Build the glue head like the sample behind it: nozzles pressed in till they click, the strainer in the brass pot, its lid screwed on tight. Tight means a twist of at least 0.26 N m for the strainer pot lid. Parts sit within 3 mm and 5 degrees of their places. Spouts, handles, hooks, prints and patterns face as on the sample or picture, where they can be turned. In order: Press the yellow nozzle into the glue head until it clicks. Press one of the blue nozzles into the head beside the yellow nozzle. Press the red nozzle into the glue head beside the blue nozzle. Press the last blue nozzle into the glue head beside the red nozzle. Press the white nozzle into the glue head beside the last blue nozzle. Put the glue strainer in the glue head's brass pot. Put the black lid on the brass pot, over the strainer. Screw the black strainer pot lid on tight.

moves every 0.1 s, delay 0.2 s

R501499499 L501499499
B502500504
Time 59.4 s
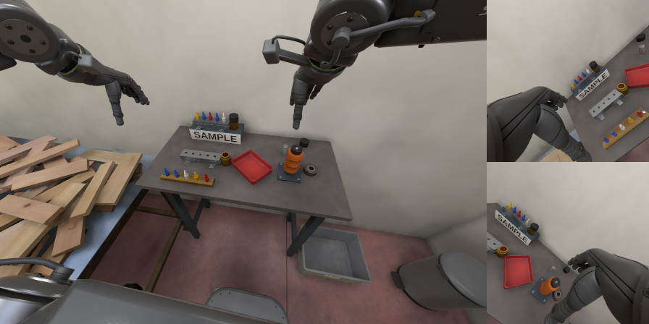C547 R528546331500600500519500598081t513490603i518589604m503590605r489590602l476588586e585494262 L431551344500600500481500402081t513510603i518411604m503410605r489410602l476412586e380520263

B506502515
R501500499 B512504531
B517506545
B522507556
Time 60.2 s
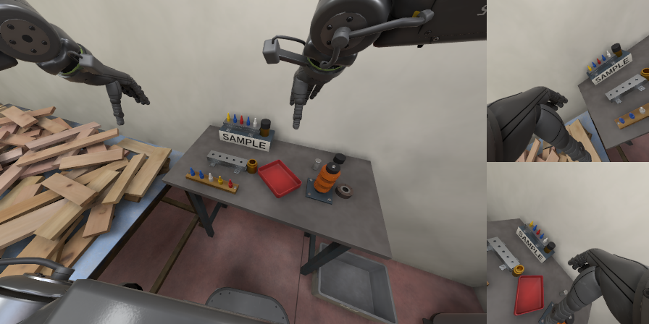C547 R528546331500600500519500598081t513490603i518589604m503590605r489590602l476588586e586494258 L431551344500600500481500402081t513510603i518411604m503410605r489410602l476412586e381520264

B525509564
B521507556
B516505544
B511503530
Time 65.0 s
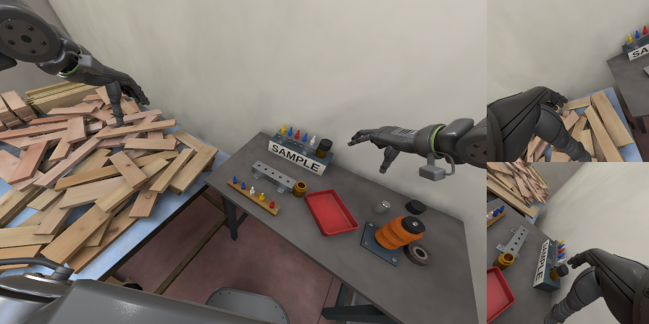C547 R582577323504598520456484588081t513489603i520589604m505590605r491533556l482533551e627550231 L431551344500600500481500402081t513510603i518411604m503410605r489410602l476412586e379520263

hold
hold
hold
hold
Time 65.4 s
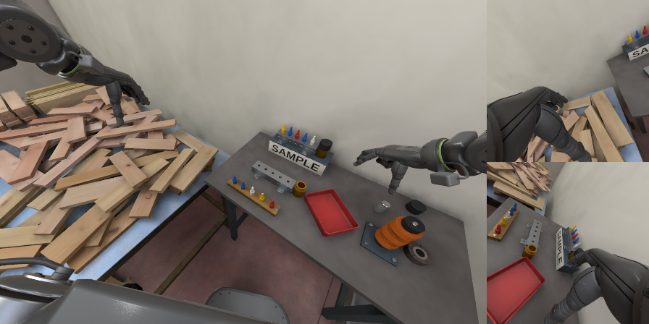C547 R584582314500600501464499593081t513489603i520589604m505590605r491533556l482533551e627551227 L431551344500600500481500402081t513510603i518411604m503410605r489410602l476412586e379520263

hold
hold
R500499498
hold
hold
R499499498
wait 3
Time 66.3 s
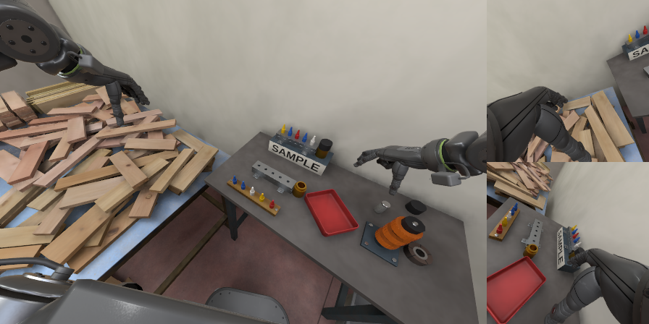C547 R584582314500600500464500593081t513489603i520589604m505590605r491533556l482533551e627551227 L431551344500600500481500402081t513510603i518411604m503410605r489410602l476412586e379520263

hold
Lr500502500
Li501500500m501500500r500521501l501508504
Li502500500r501546487l503534504
Lm502500500r502551465l506553486
Lr502534454l505544465
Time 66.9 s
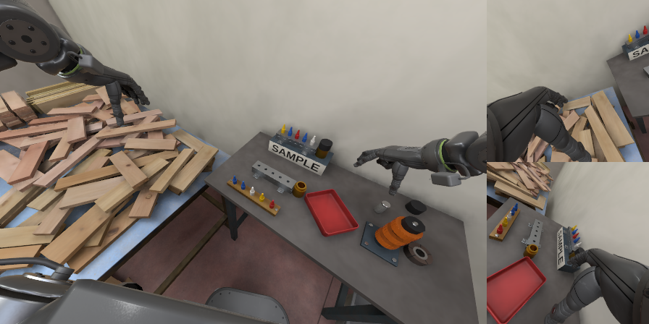C547 R584582314500600500464500593081t513489603i520589604m505590605r491533556l482533551e627551227 L431551344500600500481500402081t513510603i518411604m504410605r489422603l477417588e379520263

Lr501512467l503522463
Lr501502488l500504477
Lr500500498l500500493
Lr500500498
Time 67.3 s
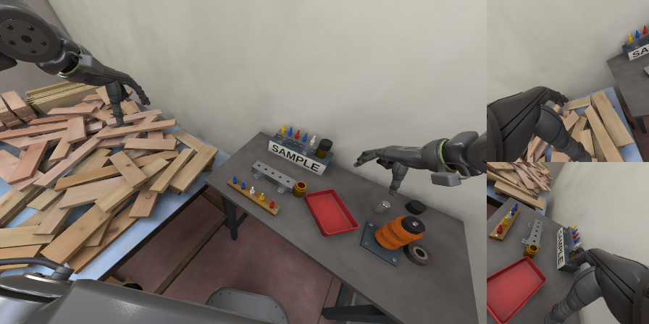C547 R584582314500600500464500593081t513489603i520589604m505590605r491533556l482533551e628551227 L431551344500600500481500402081t513510603i520411604m505410605r491466558l482468556e379520263

L498501499500499499500l500499498
L494505499500498498500
L489511499500495496500l501500498e493514496
L484518499499493494500l501500499e490522495
L482526499498491491500e488529494
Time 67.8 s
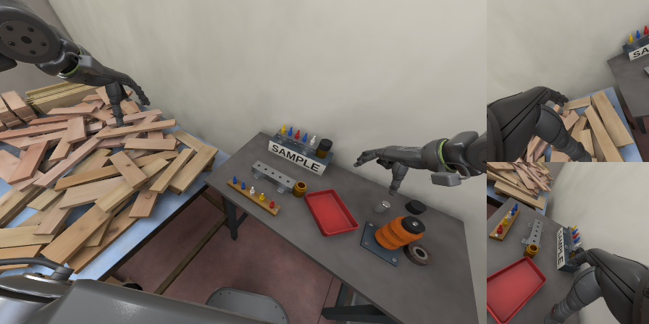C547 R584582314500600500464500593081t513489603i520589604m505590605r491533556l482533551e627551227 L430552344501600500482500402081t513511603i520411604m505410605r492467556l482467551e379521263

L485534500497490489500e487538497
L492543501497490487500e489545501
L504550503496492486500e491553507
L521554504495494485500e496558515
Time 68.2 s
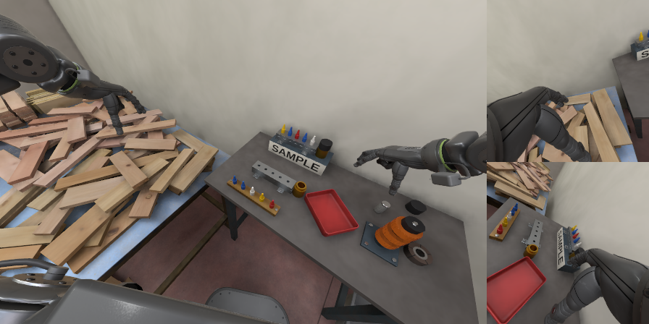C547 R584582314500600500464500593081t513489603i520589604m505590605r491533556l482533551e628551227 L425560344510599498491499400081t513511603i520411604m505410605r492467556l482467550e375531261

L540555505495498484500e503564527
L561553504495502485500e510561535
L581546503496507487500e521554548
L599536499498512491500e530544558
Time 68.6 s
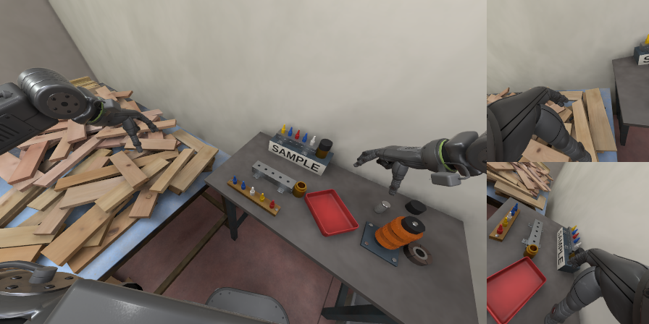C547 R584582314500600500464500593081t513489603i520589604m505590605r491533556l482533551e628551227 L431577345528596494499494400081t513511603i520411604m505410605r492467556l482467550e373549265

L610527492500516495500e539531565
L614519483503520498500e547517567
L612512475505521502500e552503567
L603509467508522505500e557489563
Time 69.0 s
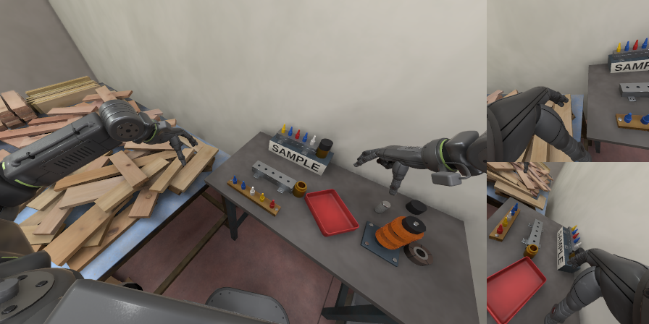C547 R584582314500600500464500593081t513489603i520589604m505590605r491533556l482533551e628551227 L461591345538591487487491401081t513511603i520411604m505410605r492467556l482467550e382566282

L590507463510521509500e557478557
L574508461512520511500e555469548
L558510463514519512500e554462539
L543511468514517512500e548460530
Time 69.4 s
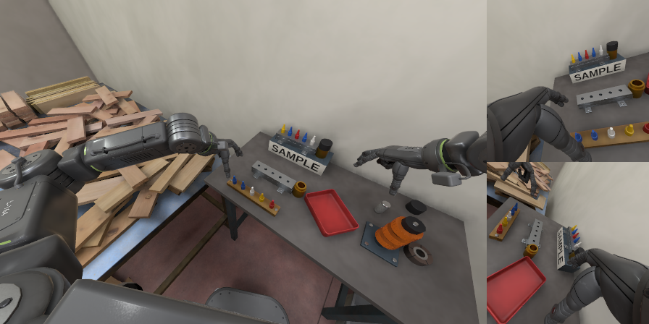C547 R584582313500600500464500593081t513489603i520589604m505590605r491533556l482533551e627551227 L495595335530594485464497407081t513511603i520411604m505410605r492467556l482467550e400564303

L529512474514514512500e542462522
Re500501501 L518511481512511511500e536465515
L511509486510508509500e528470510
R499500499 L505507491508506507500e522478505
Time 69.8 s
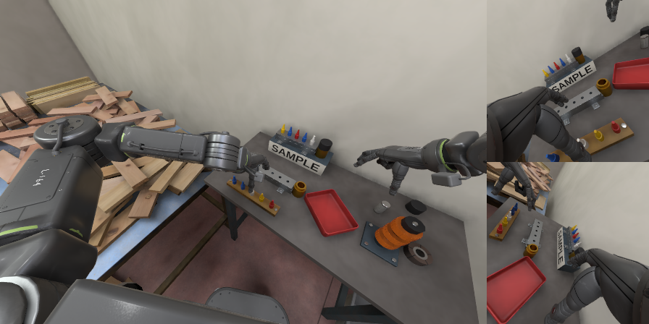C547 R584582313500600500464500593081t513489603i520589604m505590605r491533556l482533551e627551227 L512599325515599496446505416081t513511603i520411604m505410605r492467556l482467550e417552315

L502503495505504505500e512485503
L500502497e508491501
L499500498e502497501
Le502499500
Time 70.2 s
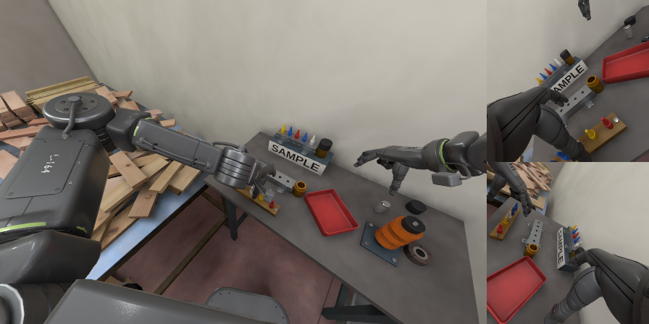C547 R584582313500600500464500593081t513489603i520589604m505590605r491533556l482533551e627551227 L515601322506600506438508422081t513511603i520411604m505410605r492467556l482467550e425543317

hold
hold
L499500499i500501500
L499505499t500494501i500509501m500506500
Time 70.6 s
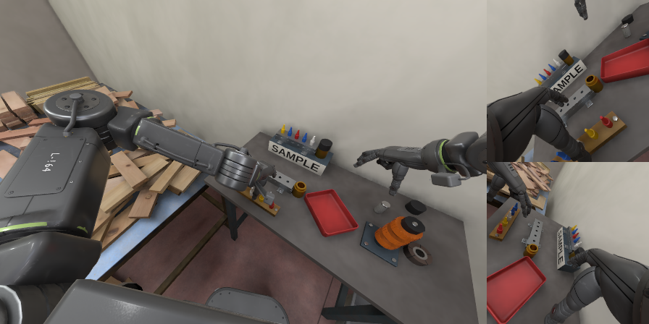C547 R584582313500600500464500593081t513489603i520589604m505590605r491533556l482533551e627551227 L515602321504600506438508422081t513511603i520411604m505410605r492467556l482467550e426543318

L499512499t500489501i500514501m500512500
L499519499t500488501i500514501m500512500
L499523499t500488500i500512500m500512500
L499525499t500488500i500511500m500512500
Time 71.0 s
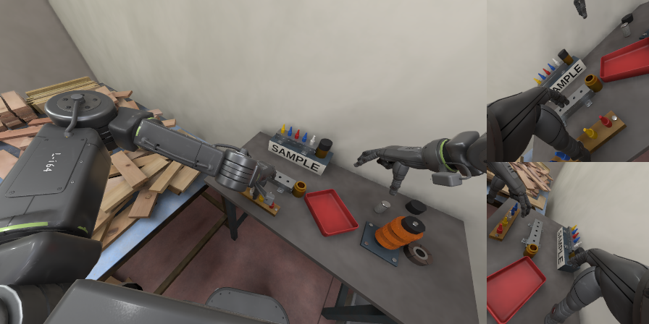C547 R584582313500600500464500593081t513489603i520589604m505590605r491533556l482533551e627551227 L515603321505600506438508422075t513505604i520419605m505416605r492467556l482467550e426544318

L499524499t500488500i500511500m500512500
L498523499t500487500i500510500m500512500
L498521499t500490500i500505500m500505500
L499518499t500497500i500503500m500505500e502509501
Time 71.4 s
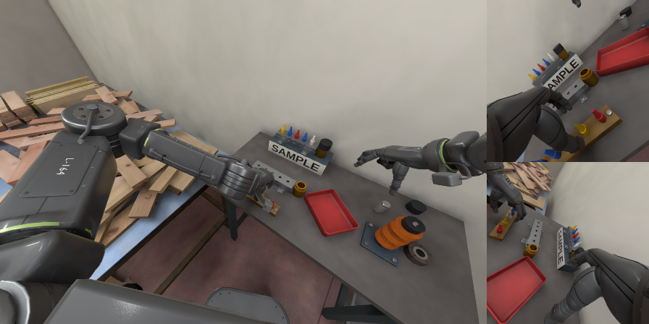C547 R584582313500600500464500593081t513489603i520589604m505590605r491533556l482533551e627551227 L515611321504600506438507422045t513491605i520434606m505431605r492467556l482467550e427549318

L499515499t500497500m500504500e502507501
Re500499501 L499510499t500494499i500505499m500505499r500500499l500500499
Lt500499500i500501500m500502500l500500499
Lt500499500l499500500
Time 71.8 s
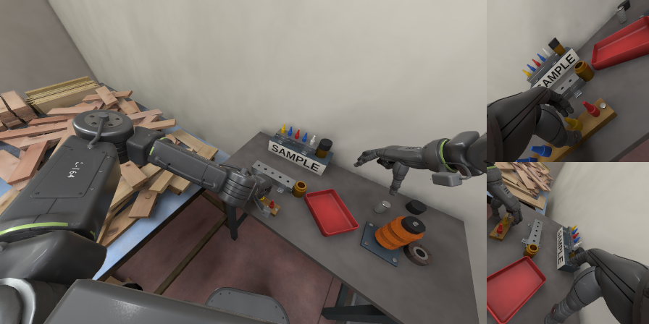C547 R584582313500600500464500593081t513489603i520589604m505590605r491533556l482533551e627551227 L515618321505600506438508422030t513483605i520440606m505439605r492467556l482467550e427553318

Lt500502500l500500501
hold
Ll501500500
hold
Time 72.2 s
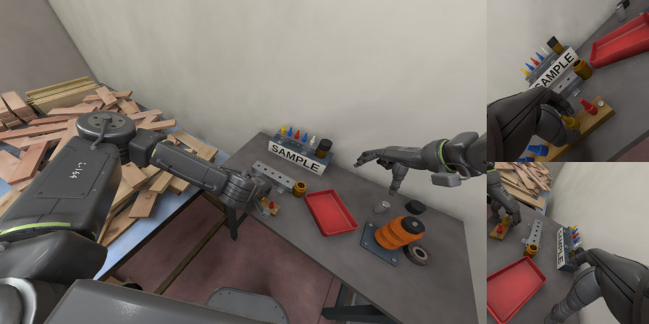C547 R584582313500600500464500593081t513489603i520589604m505590605r491533556l482533551e627551227 L515619321505600506438508422027t513481604i520441606m505441605r492467555l482467550e428554319

L499499499
L498499498
hold
L498499499
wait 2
Lt500496500i500506500m500505500
hold
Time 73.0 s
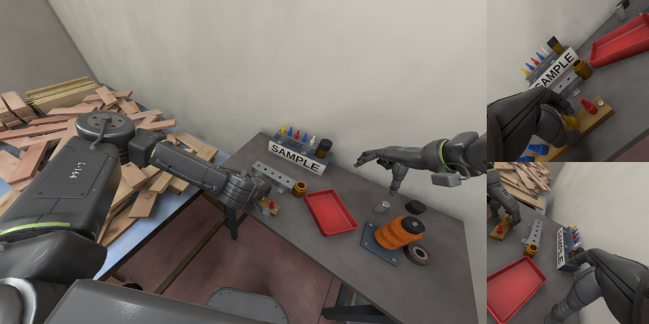C547 R584582313500600500464500593081t513489603i520589604m505590605r491533556l482533551e627551227 L514619321505600506438508422027t513481604i520441606m505441605r492467555l482467550e427554318

Lt500496500i500506500m500505500
Lt500496501i500506500m500505500
Lt500497500i500506500m500505500
Lt500496500i500506500m500505500
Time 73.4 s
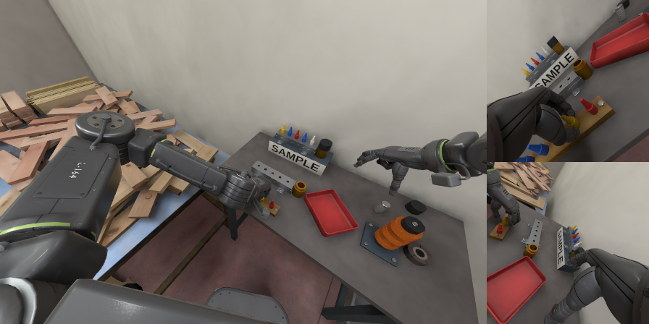C547 R584582313500600500464500593081t513489603i520589604m505590605r491533556l482533551e627551227 L514619321505600506438508422017t513477604i520447606m505446605r492467555l482467550e427554318

Lt500496500i500505500m500506500
Lt500499500i500501499m500506500
Lt500497499i500504498m500501499
Lt501492498i499506498m500502498
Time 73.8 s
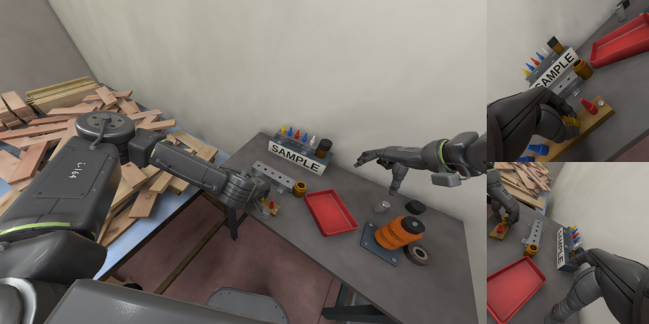C547 R584582313500600500464500593081t513489603i520589604m505590605r491533556l482533551e627551227 L514619321505600506438508422011t513475605i520452607m505452606r492467555l482467550e427554318

Lt501487496i499507498m499503497r500500498l500500498
Lt501487496i498507498m499505498
L499496499r500500497l501500498
L499491499i498507498m500505498l501500498
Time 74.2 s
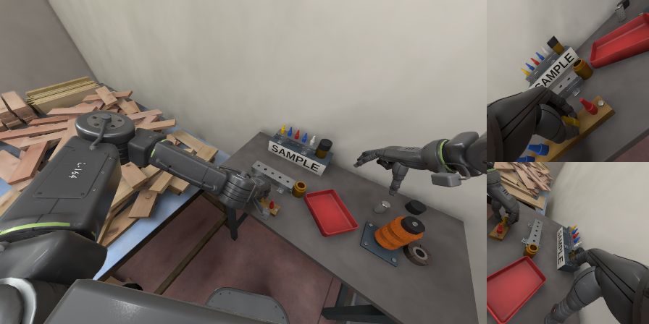C547 R584582313500600500464500593081t513489603i520589604m505590605r491533556l482533551e627551227 L514619321505600506438508422009t512474605i521453606m505452605r492467554l482467549e427554318

L499483499t502489497r500500498
L499474499i498508497r500500498l500500498
L499468507
L499468521r500500498l500500498
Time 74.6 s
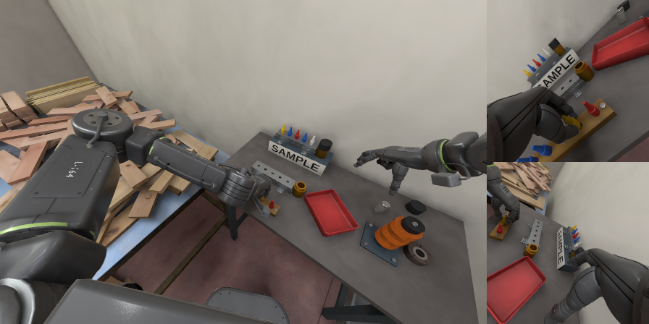C547 R584582313500600500464500593081t513489603i520589604m505590605r491533556l482533551e627551227 L514616321505600506438508422009t512474604i520453606m505452605r492467552l483467547e427553318

L499474537
L499484551e493486497
L498491559t503488497r500499498l500499498
L498495563t503487496
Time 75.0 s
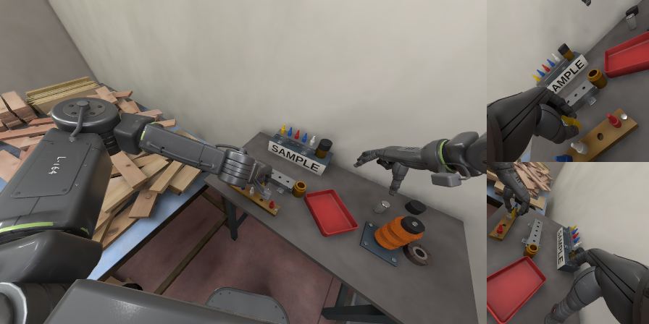C547 R584582313500600500464500593081t513489603i520589604m505590605r491533556l482533551e627551227 L515606329504600506438507422009t512474604i520453606m505453605r492467549l482467545e425546318

L498500560m500505497
L498506554i499508497r500499499l500499499e508504503
L498512540e511507504
L499515523
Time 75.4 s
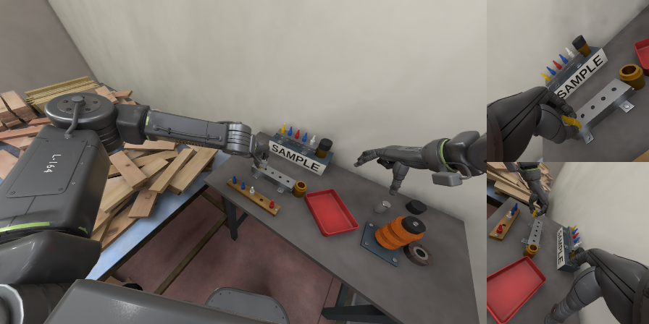C547 R584582313500600500464500593081t513489603i520589604m505590605r491533556l482533551e627551227 L515605349504600505438507422009t512474605i520453606m505453605r492466548l482466543e425544317

L499514509
L499509502m499505498r499499500
L499504499
hold
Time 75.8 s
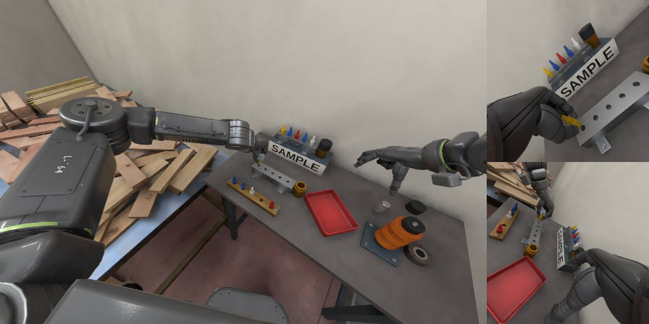C547 R584582313500600500464500593081t513489603i520589604m505590605r491533556l482533551e627551226 L515610357504600506438507422008t512474604i521453606m506453605r492465547l482465543e427547318

Lt502488497r500499500
Lt502490498i498507498m500503499
hold
L500502499
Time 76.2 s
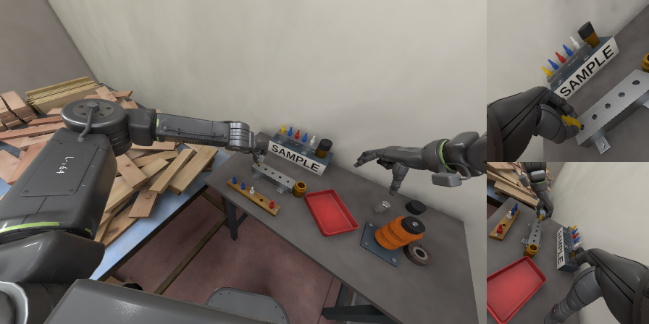C547 R584582313500600500464500593081t513489603i520589604m505590605r491533556l482533551e627551227 L515611357505600506438508422008t512474605i521453606m505453605r491464547l482465543e427547318

L500505500
L500507500
L500507500
L499507499
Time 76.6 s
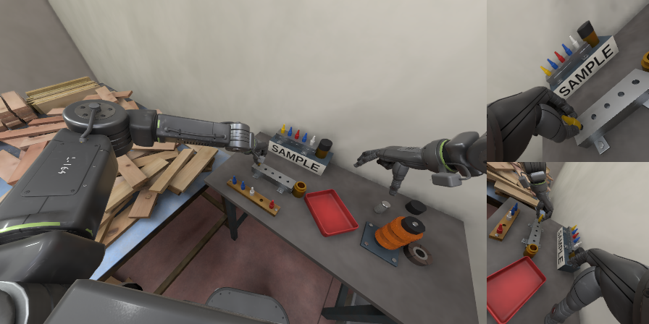C547 R584582313500600500464500593081t513489603i520589604m505590605r491533556l482533551e627551227 L515612357505600506438508422009t512474605i521453606m505452605r492464547l482465543e428548318

L499506499
L499505499
Lt503488496i497508497m500504498
Lt503487496
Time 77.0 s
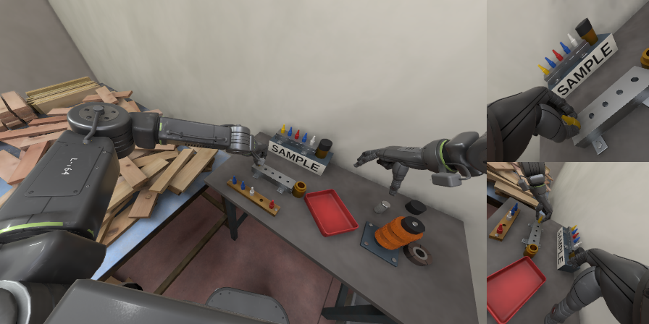C547 R584582313500600500464500593081t513489603i520589604m505590605r491533556l482533551e627551227 L515614357505600506438508422008t512474605i521453606m505453605r492464547l482465543e428549319

Lt503486495i497509496m500505498
hold
hold
L498504500t504480493i497512495m500507497
L497507500t504477491i497514494m500509496
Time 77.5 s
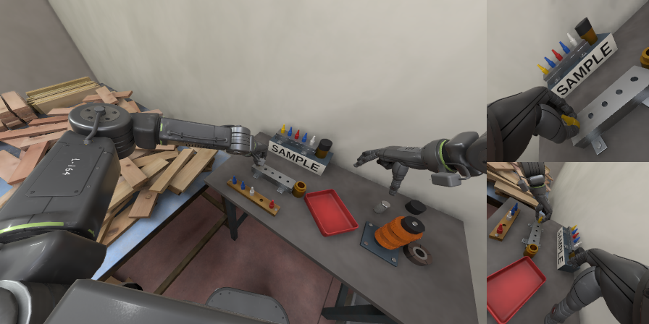C547 R584582314500600500464500593081t513489603i520589604m505590605r491533556l482533551e627551227 L515614358505600506438508422008t512474604i520453606m505453605r492464547l482465543e428550319

L497510500
L498511500t504477491
L498512500
L498511500
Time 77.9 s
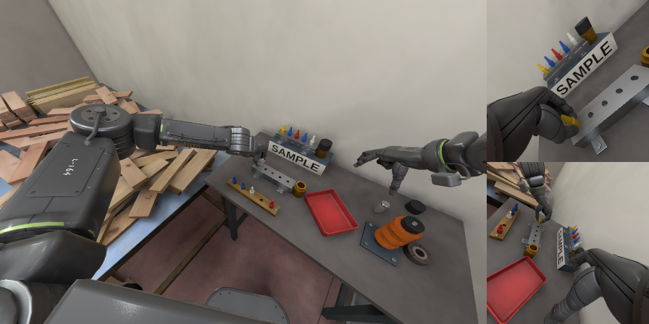C547 R584582314500600500464500593081t513489603i520589604m505590605r491533556l482533551e627551227 L515615358505600506438508422008t513473604i520453606m506453605r492464547l482465543e428550319

hold
L499507499
L499505499t503478491i497512495m498510495
L499503499
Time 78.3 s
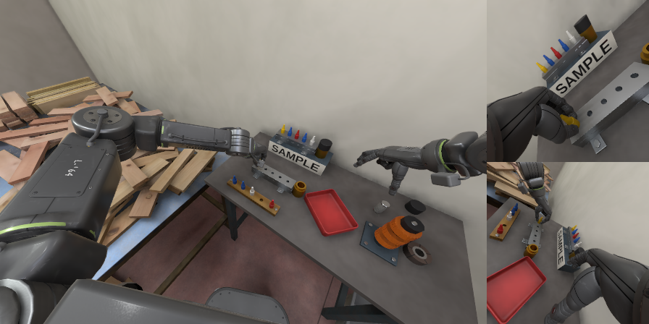C547 R584582314500600500464500593081t513489603i520589604m505590605r491533556l482533551e627551228 L515616358505600507438508422007t512473604i521454606m506453605r492464547l482465543e428551319

hold
hold
hold
L499500500
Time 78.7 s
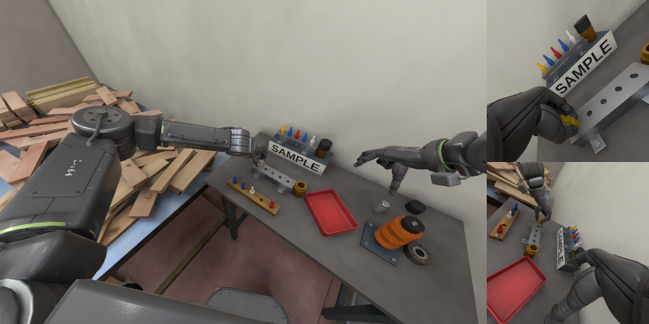C547 R584582314500600500464500593081t513489603i520589604m505590605r491533556l482533551e627551227 L515616358505600506438508422006t512473604i521454605m504453605r492464547l482465543e428551319

L499497500
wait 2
Li496513495
hold
L499498499
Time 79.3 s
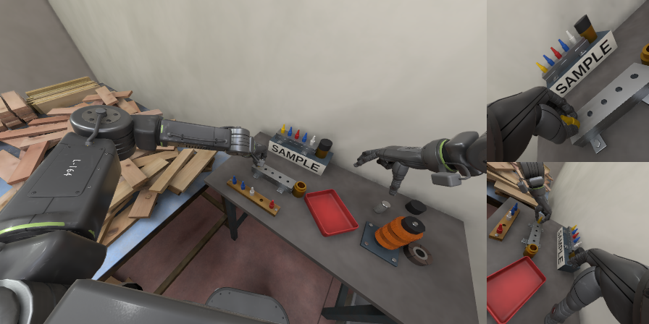C547 R584582313500600500464500593081t513489603i520589604m505590605r491533556l482533551e627551227 L515615358505600506438507422007t512473604i522454606m504453605r492464547l482465543e428551319

L499498499
Lt501488497i497506498m500504498
L499499499500499500500t499500500i499500500m500499500
Lt500501500i500499500
L499500499500500500500t500501500i500499500m500498500
L499496499t500501499i500498499e501494500
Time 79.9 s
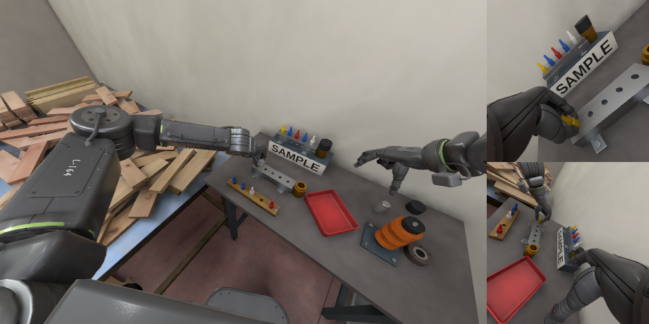C547 R584582313500600500464500593081t513489603i520589604m505590605r491533556l482533551e627551226 L515615358505600506438508422009t512475605i522453606m504453605r492464547l482465543e428551318

L499489499t500502499i500497499m500497499
L497478498t501507500i501487499m500491500r500500501l500500502
L494467495t501507500i499488499m501490500r500502505l500501502
L483468487t501504501i499492500r500501504l501502505
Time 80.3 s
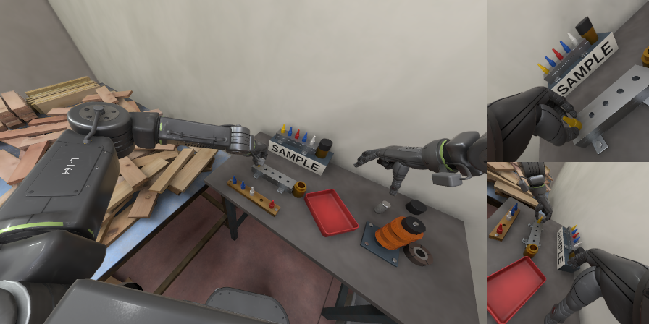C547 R584582313500600500464500593081t513489603i520589604m505590605r491533556l482533551e627551226 L515613358505600506438508422014t512477604i522451605m504450604r492464547l482465543e428549318

L468480475t500500501i498498500l500501503
L454494465t500499500r500502503e451495480
L446502459i499500500r500502503l500500501e445499474
L450510461i499500500r500501503l501500501
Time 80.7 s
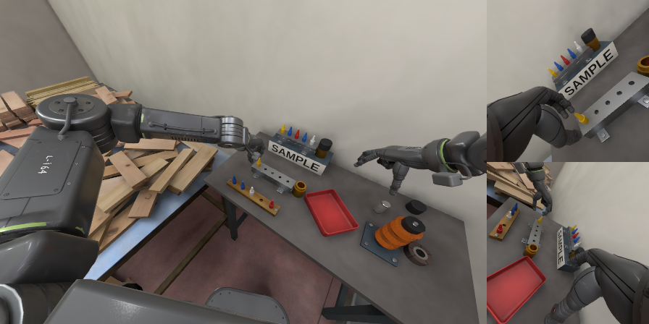C547 R584582313500600500464500593081t513489603i520589604m505590605r491533556l482533551e627551227 L508604353505600506438508422028t513482605i521441605m505441605r492465551l482467547e422544316

L460519468l501500501
L474526478l500500501
L486529488r500499501l500500501
L494528494l500500501
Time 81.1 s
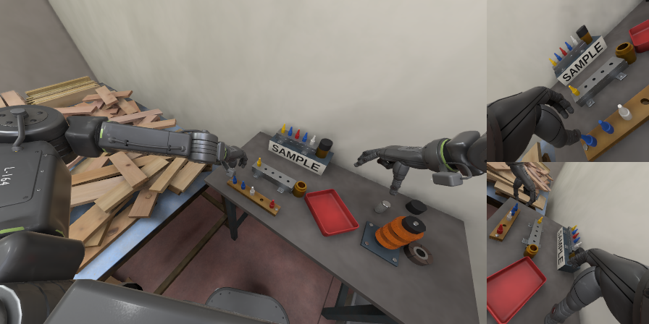C547 R584582313500600500464500593081t513489603i520589604m505590605r491533556l482533551e628551227 L494608342505600507438508422028t513481604i520441605m505441605r492467555l482467548e406545309

L498524498l500500501
L499518498l500500501
hold
hold
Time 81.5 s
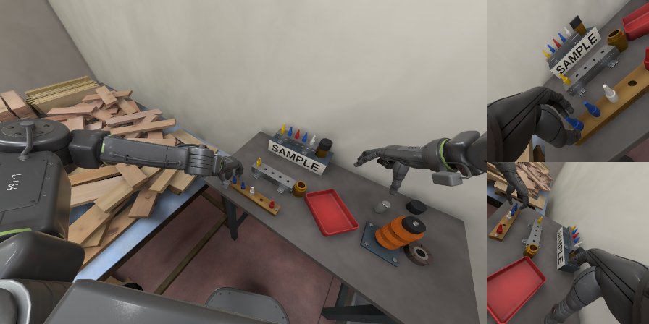C547 R584582313500600500464500593081t513489603i520589604m505590605r491533556l482533551e627551227 L491617340505600506438508422028t513481604i520441605m505441605r492466555l482467549e403551307

L500501499
hold
hold
Lt500498500i500502500m500502500
L499499500t500496500i500504500m500504500
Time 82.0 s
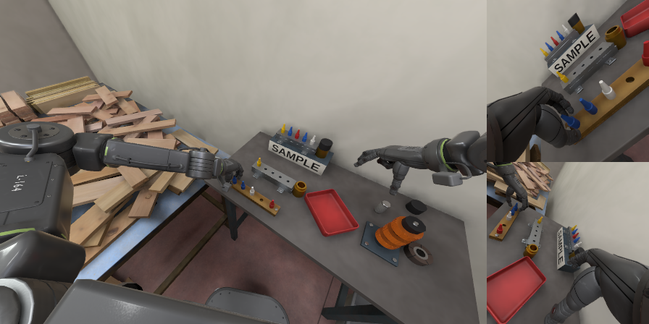C547 R584582313500600500464500593081t513489603i520589604m505590605r491533556l482533551e627551227 L491619340505600506438508422028t513481604i520441605m505441605r492466556l482467550e403553307

Lt500496500
L500499500t500496500i500504500m500504500
Lt500496500i500504500m500504500
Li500504500m500504500
Lt500497500i500504500m500504500
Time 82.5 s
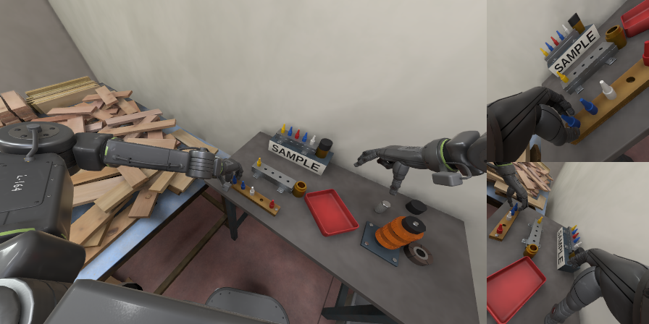C547 R584582313500600500464500593081t513489603i520589604m505590605r491533556l482533551e627551227 L491619340505600506438508422020t513477604i520445605m505445605r492466556l482467550e403552307

Lt500497500i500504500m500504500
Lt500496500i500504500m500504500
Lt500501500m500504500
Lt500496499i499501499m500501499
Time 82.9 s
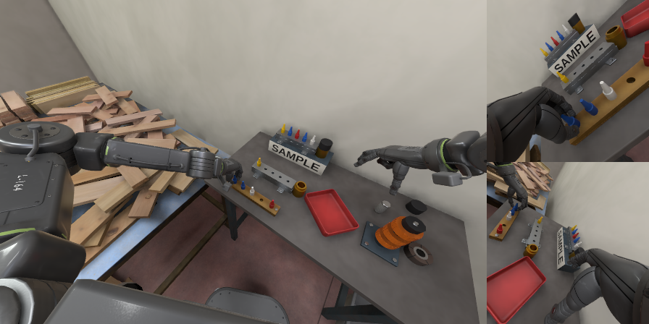C547 R584582313500600500464500593081t513489603i520589604m505590605r491533556l482533551e627551227 L491619340505600506438508422012t513474604i520449605m505450605r492466556l482467550e403552308

Lt501491497i499503498m500502498r500500498l501500499
L499499499t501486496i499504499m500503498l501500498
L499494499t501488496i499505499r500500497
L499486499m500505498l501500498
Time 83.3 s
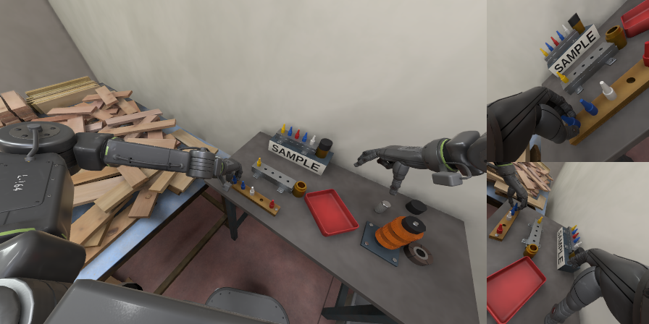C547 R584582313500600500464500593081t513489603i520589604m505590605r491533556l482533551e627551227 L491619340505600506438508422011t513474604i520450605m505451605r492466555l482467550e403552308

L500474500i499507498r500500498l500500498e500484499
L504466501r500500498e500477500
L519467507r500500498l500500498
L537473515
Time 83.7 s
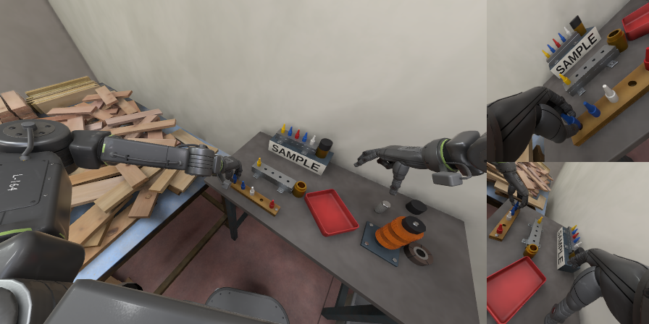C547 R584582313500600500464500593081t513489603i520589604m505590605r491533556l482533551e627551227 L491615340505600506438508422009t513472604i520450606m505450605r492466552l483467547e403550307

L552483522r500500498l500499498
L560491526e559495528
L560500525e559499524
L554505522r500499498l500499499
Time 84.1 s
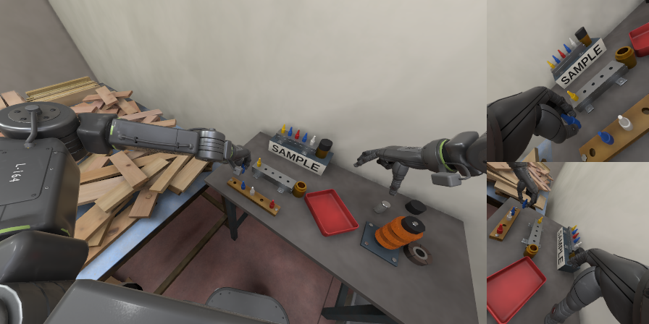C547 R584582314500600500464500593081t513489603i520589604m505590605r491533556l482533551e627551227 L501606344504600506438507422009t513472604i520450606m505451605r492466550l482467545e412545312

L537511514
L519515507
L506513502
L500508500
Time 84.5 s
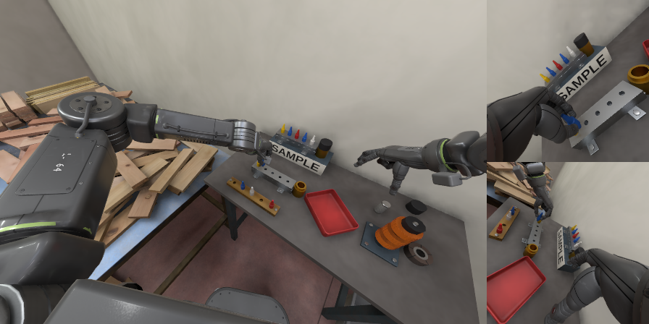C547 R584582313500600500464500593081t513489603i520589604m505590605r491533556l482533551e627551227 L519607352504600505438507422009t513472604i520450606m505451605r492465548l482465544e430545319

Lt501490497r500499499l500500499
hold
hold
hold
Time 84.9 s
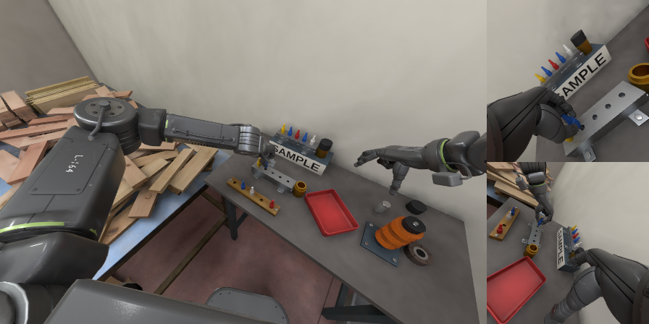C547 R584582313500600500464500593081t513489603i520589604m505590605r491533556l482533551e627551227 L521610352504600506438507422009t513472604i520450606m505451605r492465548l482465543e432547319

L499502500
L499504500
L499506500
L499507499
L499507499
